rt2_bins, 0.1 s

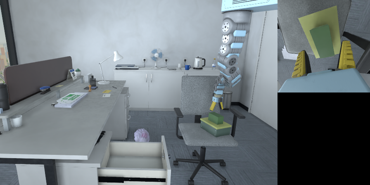R 398 -392 684, 0 0 -100, -29 -96 0, 92. Base. Camera -543 1249 1308, 78 -58 -25, -60 -80 0

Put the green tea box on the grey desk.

0 127 128 124 128 128 128 0 128 128 128
